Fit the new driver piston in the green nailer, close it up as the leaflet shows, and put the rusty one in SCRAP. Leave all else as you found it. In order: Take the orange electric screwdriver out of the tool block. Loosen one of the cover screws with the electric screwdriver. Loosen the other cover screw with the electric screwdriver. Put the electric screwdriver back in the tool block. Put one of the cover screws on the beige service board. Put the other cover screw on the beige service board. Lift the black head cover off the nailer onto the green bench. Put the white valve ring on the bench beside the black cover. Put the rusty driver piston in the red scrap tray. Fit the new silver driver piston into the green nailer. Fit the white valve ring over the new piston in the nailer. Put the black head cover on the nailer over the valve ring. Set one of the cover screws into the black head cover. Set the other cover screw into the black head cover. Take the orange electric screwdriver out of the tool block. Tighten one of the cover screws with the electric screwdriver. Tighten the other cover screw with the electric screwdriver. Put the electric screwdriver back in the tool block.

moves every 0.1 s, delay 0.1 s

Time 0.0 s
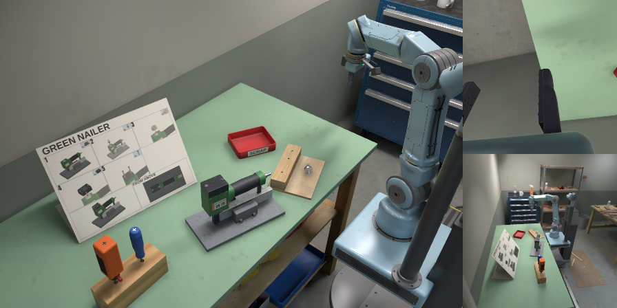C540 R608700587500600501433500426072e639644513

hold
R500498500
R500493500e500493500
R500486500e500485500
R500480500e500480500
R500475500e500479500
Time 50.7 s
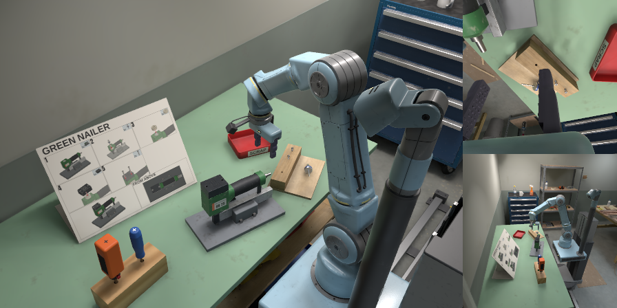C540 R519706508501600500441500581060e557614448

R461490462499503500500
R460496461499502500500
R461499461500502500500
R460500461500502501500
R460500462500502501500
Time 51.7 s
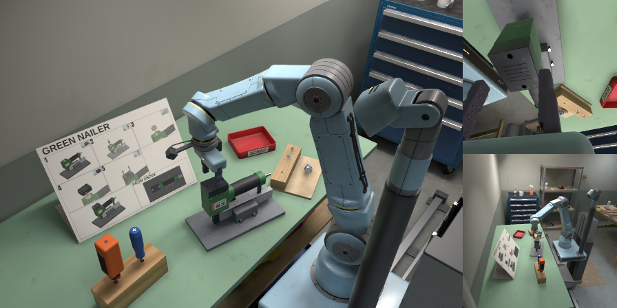C540 R483702474500600500448500586060e547615441

hold
R505516501
R508530502e495503509
R507526500
R504512498
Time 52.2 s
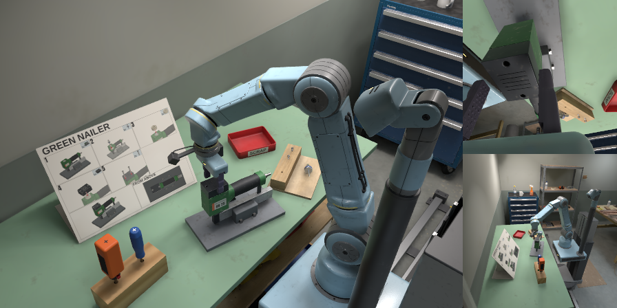C540 R485710475500600500448500586060e546616443

R502503498
hold
R500500500
hold
hold
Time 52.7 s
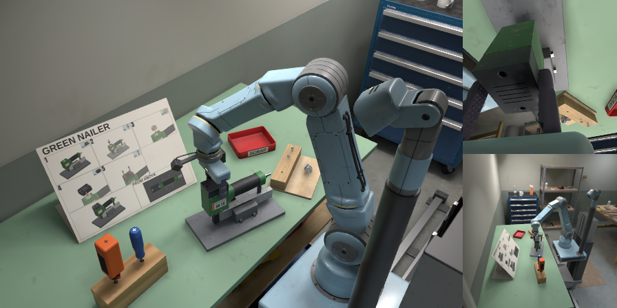C540 R486711474500600500448500585060e546616443

hold
R500500500500500500460
R500500500500500500460
R500500500500500500460
R500500500500500500460
R500500500500500500490
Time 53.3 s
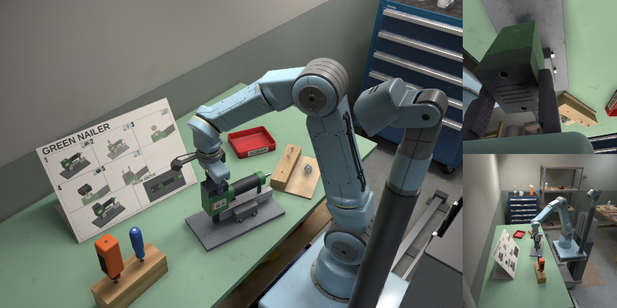C540 R486711474500600500448500585046e546616443

R500500500500500500490
R500492500500500500490
R499479500
R490472494
R475476485
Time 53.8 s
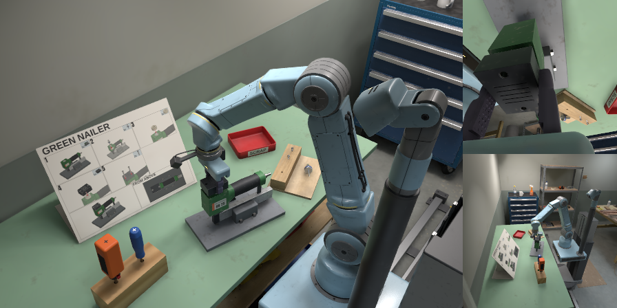C540 R486706474500600500448500586046e548615441

R465493479
R464515477
R471535481
R478546486
R484551489
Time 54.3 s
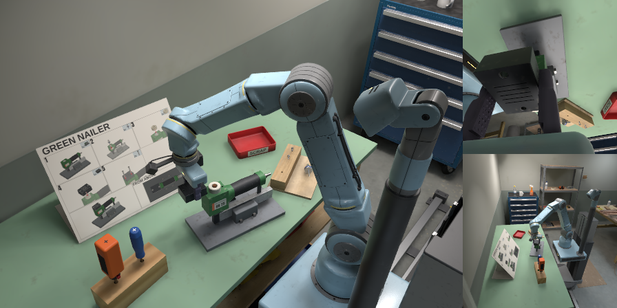C540 R469711464500600500448500586046e533620443

R486553491
R487552491
R488552492
R491549493
R495543496e474522509
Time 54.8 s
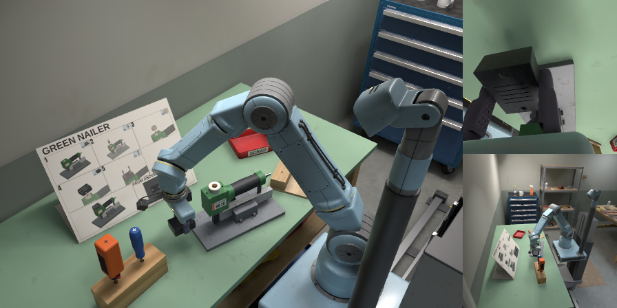C540 R461739459500600500448500586046e515632446

R498531498
R500519500
R500509500
hold
hold
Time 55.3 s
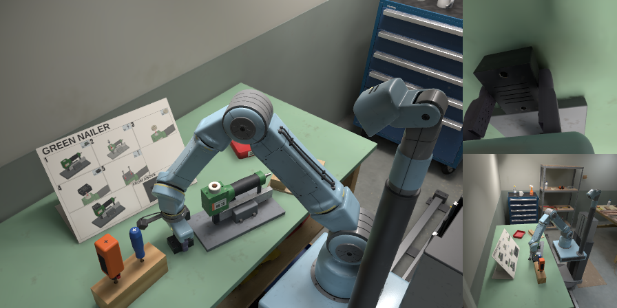C540 R460751459500600500448500585046e509637448

hold
R501501500500500500514
hold
hold
hold
hold
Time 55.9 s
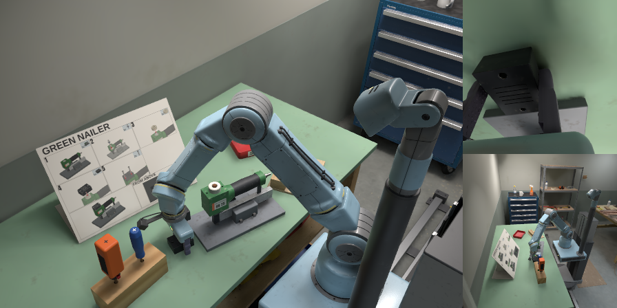C540 R460751459500600500448500585060e509637448

hold
R499496502
R498490504
R498478503
R501467503
R508459506
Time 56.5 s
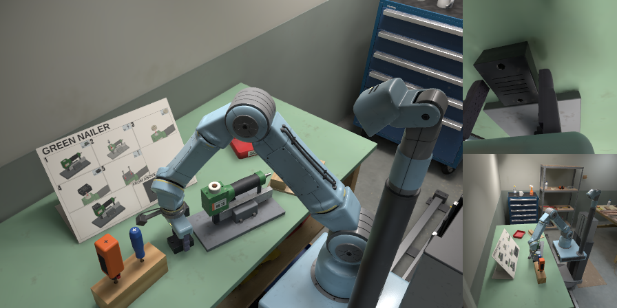C540 R460745460500600500448500585060e514633447

R515457509
R519457511
R520457511
R520458512
R520459512
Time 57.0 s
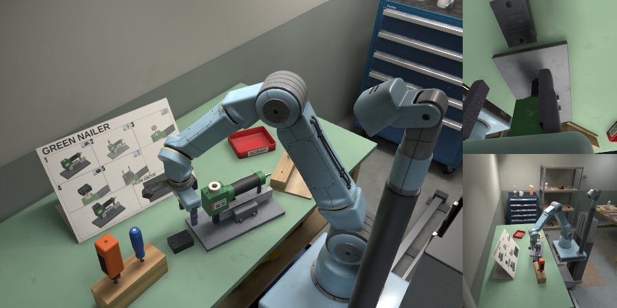C540 R469721465499600500448500585060e532621444

R522461513
R525465514
R526478515
R524492514
R514498509
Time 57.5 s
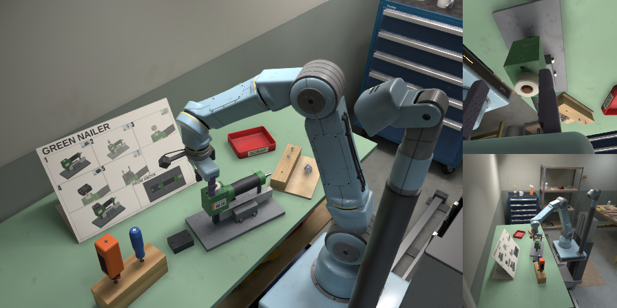C540 R482705472500600500448500585060e547615441

R505500503
hold
hold
R504511499500500500488
R507521499
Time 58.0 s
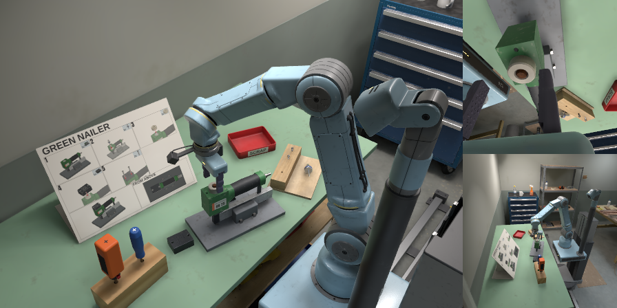C540 R484705473500600500448500585060e547615442

R506518499
R503510498
hold
R500501499
hold
